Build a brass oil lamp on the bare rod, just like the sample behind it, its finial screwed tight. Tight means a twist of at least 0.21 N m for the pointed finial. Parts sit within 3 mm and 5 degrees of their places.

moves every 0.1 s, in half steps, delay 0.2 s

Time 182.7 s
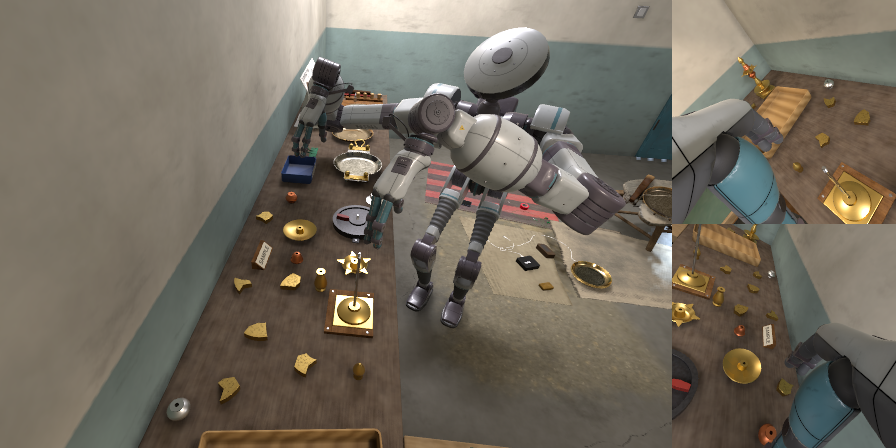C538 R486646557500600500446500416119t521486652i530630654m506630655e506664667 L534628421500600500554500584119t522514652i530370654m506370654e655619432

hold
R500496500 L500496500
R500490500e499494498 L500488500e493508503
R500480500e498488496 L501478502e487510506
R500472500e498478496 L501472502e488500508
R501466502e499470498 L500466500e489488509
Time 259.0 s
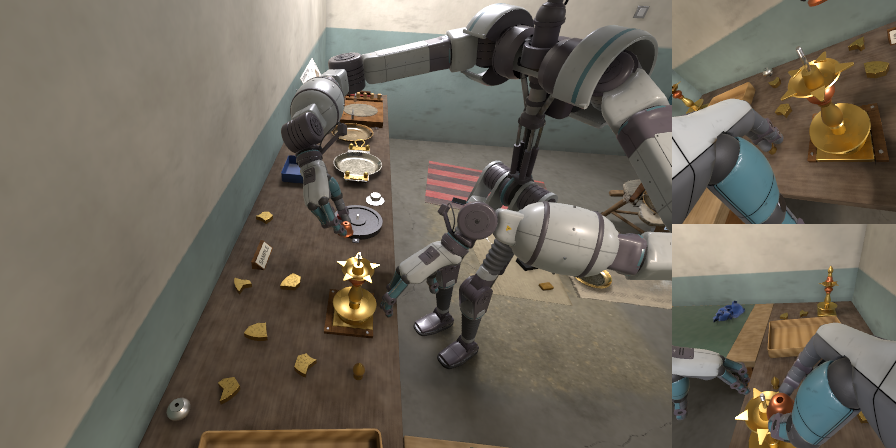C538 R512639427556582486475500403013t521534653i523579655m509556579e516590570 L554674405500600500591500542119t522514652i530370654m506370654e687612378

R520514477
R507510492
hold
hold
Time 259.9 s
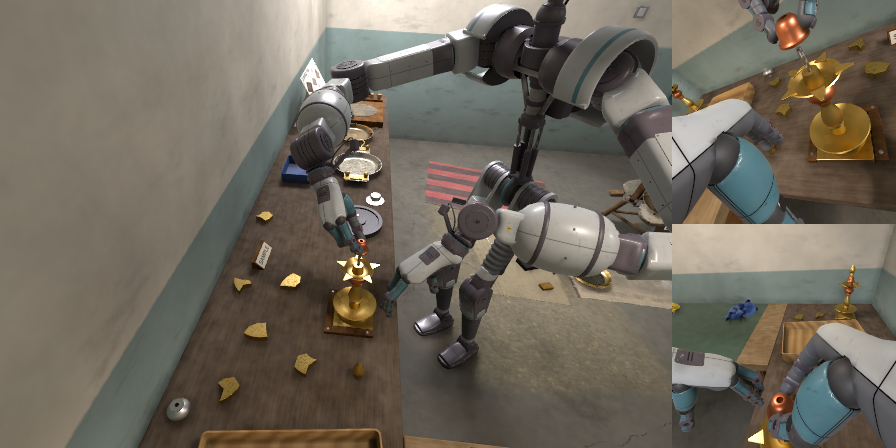C538 R518642420556582487478500402013t521534653i523579655m509556579e517592563 L554674406500600500591500542119t522514652i530370654m506370654e687611378

R499510498501500497500
R499508498501500497500
R500510500
R500508500
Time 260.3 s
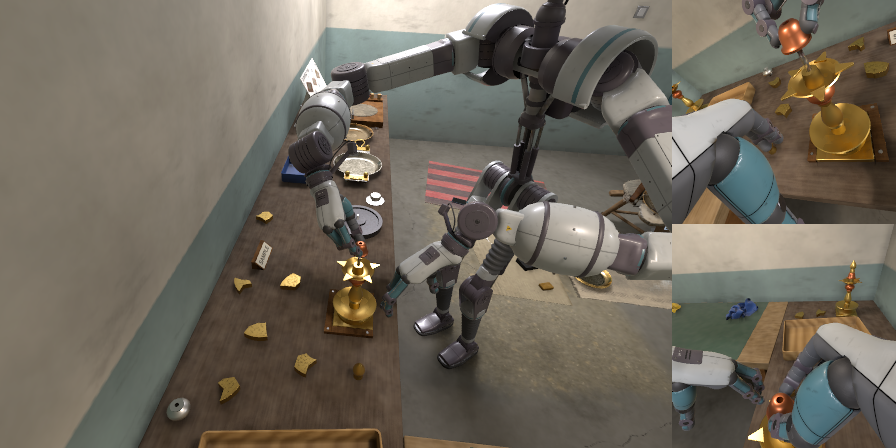C538 R518645420558581488478501402013t521534653i523579655m509556579e518594562 L554674406500600500591500542119t522514652i530370654m506370654e687611378

R500508500
R500510500
R500510500
R500506500
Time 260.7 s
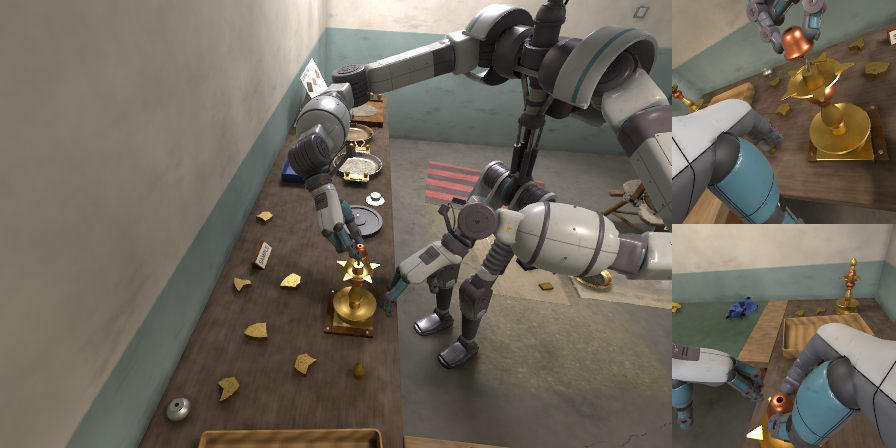C538 R518647420558581488478501402013t521534653i523579655m509556579e518595561 L554674406500600500591500542119t522514652i530370654m506370654e687611378

hold
hold
R501508502
R500516500
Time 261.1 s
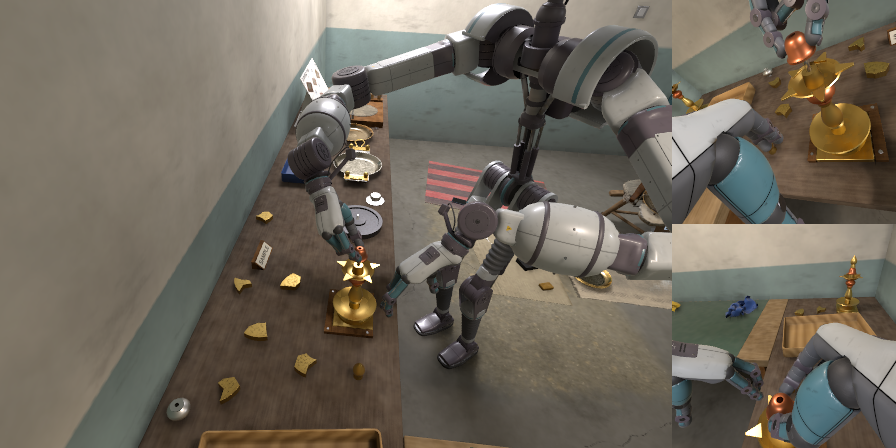C538 R518648420558581488478501402013t522534653i523579655m509556579e519596561 L554674406500600500591500542119t522514652i530370654m506370654e687611378

R500522500
R500522500
R500522500
R500518500t503515496i502485496
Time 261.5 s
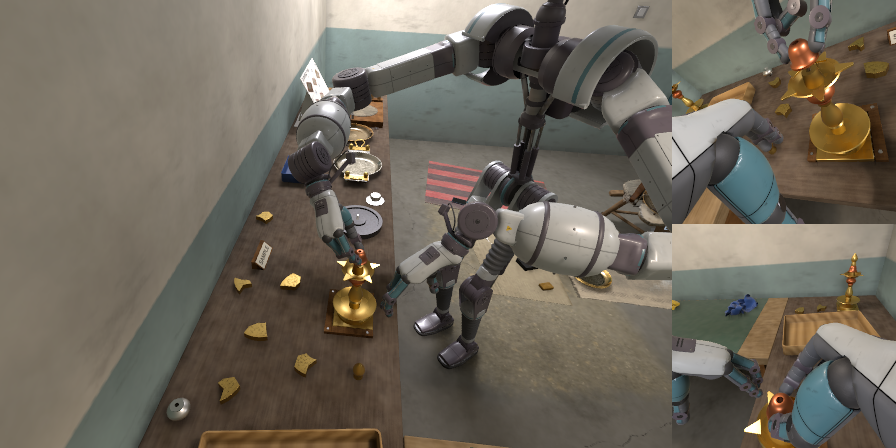C538 R518652420558581488478501402013t522534653i523579655m509556579e520599561 L554674406500600500591500542119t522514652i530370654m506370654e687611378

R500508500t501505499i501495499
Rt500499500i500500499
Ri500501500
hold
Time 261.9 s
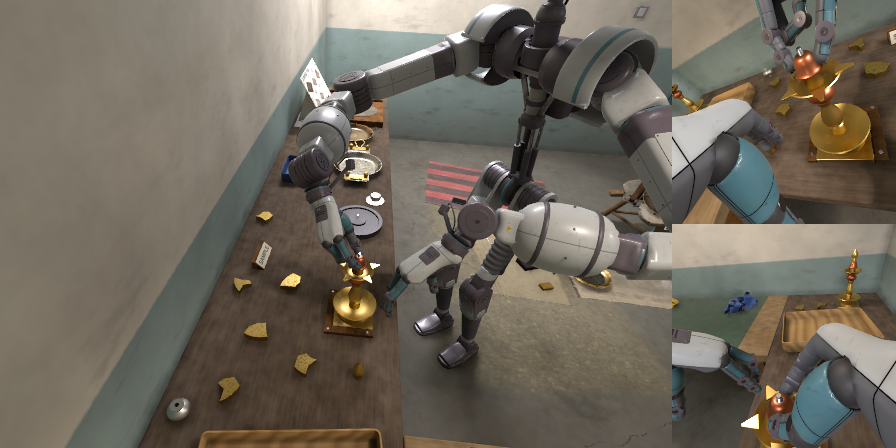C538 R518655420558581488478501402014t522533653i523580655m509556579e520600561 L554674406500600500591500542119t522514652i530370654m506370654e687611378

Rt500499500
Rt500497500i500502500
Rt500493500i499508500m500499504
Rt500491500i498511499m500500507
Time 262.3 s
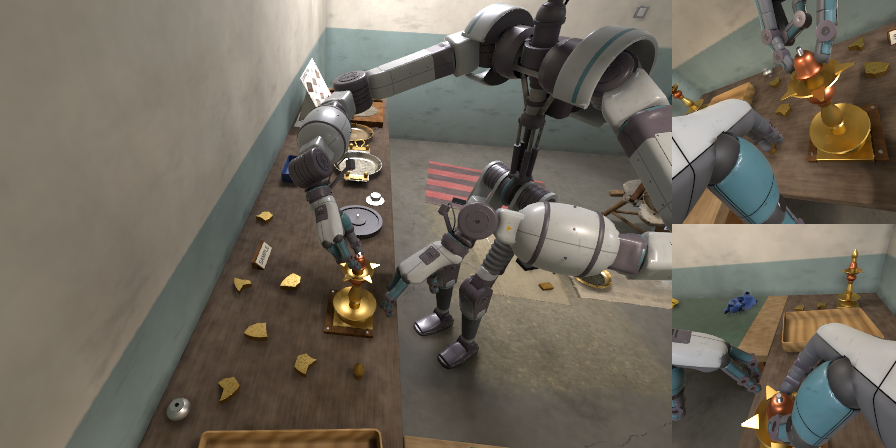C538 R518655420558581488478501402017t522532653i523582655m509556579e520600561 L554674406500600500591500542119t522514652i530370654m506370654e687611378

Rt500495500i499508499m500500507
Ri500503500m500500507
Rm500499506
Rm500499505
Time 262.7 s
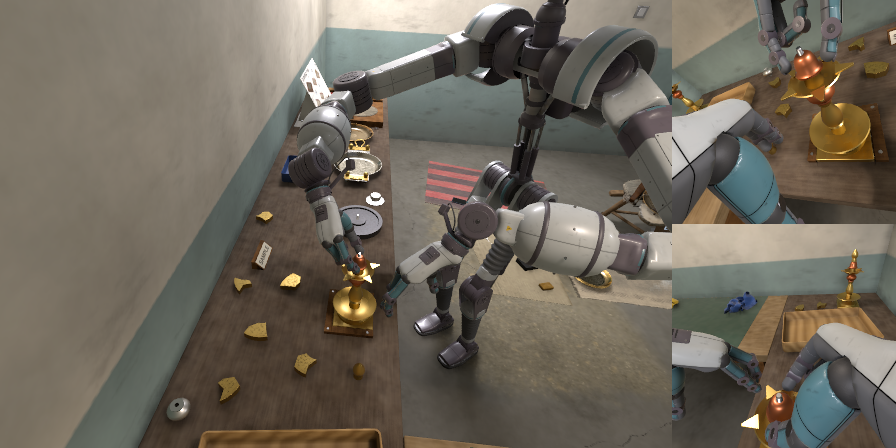C538 R518655420558581488478501402029t521524653i522592654m509555586e520600561 L554674406500600500591500542119t522514652i530370654m506370654e687611378

hold
Rm500500502
hold
hold
hold
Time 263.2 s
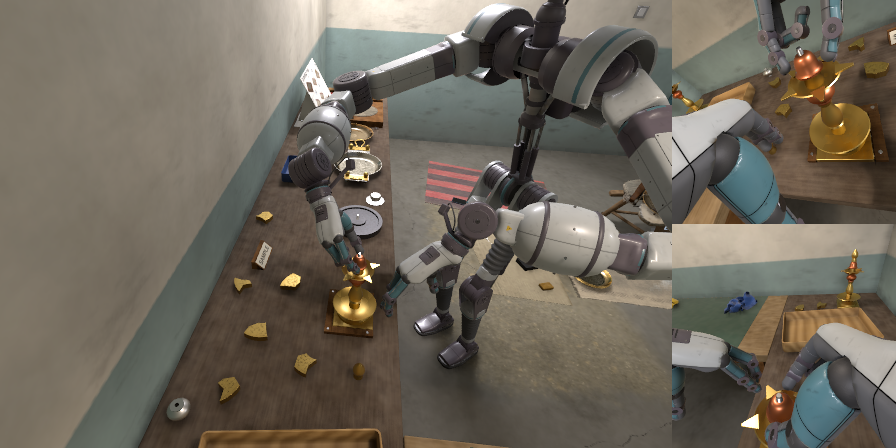C538 R518655420558581488478501402029t521524653i522592655m509554593e520600561 L554674406500600500591500542119t522514652i530370654m506370654e687611378

Li501500500
Li502500500m502500500
Li503500500m503500500
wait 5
R485492505e496488502 L490496487500498500500t500497501i501506501m500504500
R466484511 L476494471501494497500t500494501i501510501m500507500
